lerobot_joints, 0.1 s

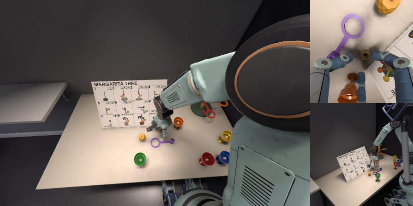R joints -22 13 125 -8 31 23, 332 145 67, 0 0 -100, 99 11 0, 47, tips 0 -27 147, 30 17 147, -30 17 147. Torso joints 162. Base. Camera 56 205 666, 62 -4 -79, -6 -100 0
{"j1.pos": -22.4, "j2.pos": 13.4, "j3.pos": 125.2, "j4.pos": -8.3, "j5.pos": 31.0, "j6.pos": 22.8, "grip.pos": 33, "thumb_x.pos": 0.0, "thumb_y.pos": -26.8, "thumb_z.pos": 146.9, "index_x.pos": 29.7, "index_y.pos": 17.0, "index_z.pos": 146.7, "middle_x.pos": -29.5, "middle_y.pos": 17.2, "middle_z.pos": 146.7, "t1.pos": 162.1, "forward.pos": 0.0, "left.pos": 0.0, "turn_left.pos": 0.0}

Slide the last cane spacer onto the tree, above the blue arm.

{"j1.pos": -22.2, "j2.pos": 14.5, "j3.pos": 125.2, "j4.pos": -8.3, "j5.pos": 30.0, "j6.pos": 22.7, "grip.pos": 33, "thumb_x.pos": 0.0, "thumb_y.pos": -26.7, "thumb_z.pos": 146.9, "index_x.pos": 29.5, "index_y.pos": 17.0, "index_z.pos": 146.8, "middle_x.pos": -29.3, "middle_y.pos": 17.3, "middle_z.pos": 147.2, "t1.pos": 162.1, "forward.pos": -0.1, "left.pos": 0.0, "turn_left.pos": 0.0}
